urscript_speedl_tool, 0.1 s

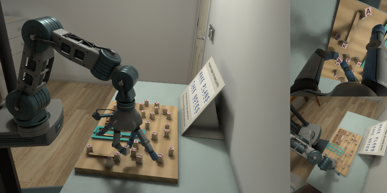R -50 535 694, 0 100 0, 56 0 83, 17, tips 0 -18 157, 119 0 142, 0 18 157, -120 0 142. Base. Camera 635, 1 43 90, 100 -3 0

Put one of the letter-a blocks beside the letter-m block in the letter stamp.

speedl(in_tool([0.128, 0.127, -0.044, -0.01, 0.03, 0.68]), a=5)
rq_move(234)
set_thumb([0.000, 0.000, 0.000])
set_index([0.000, 0.000, 0.000])
set_middle([0.000, 0.000, 0.000])
set_ring([0.000, 0.000, 0.000])
set_base([0.000, 0.000, 0.00])
